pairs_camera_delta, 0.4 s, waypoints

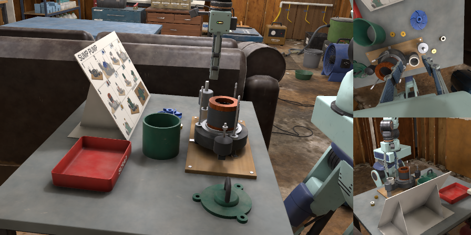R 119 -153 1059, -6 91 41, 10 -41 91, 64. Base. Camera 481, 5 -91 -40

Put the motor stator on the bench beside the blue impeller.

position x=+22 y=+75 z=-105 rotation rx=-0.3 ry=+0.1 rz=-0.4 grip=+52 | base forward=+0 left=+0 turn_left=+0.0
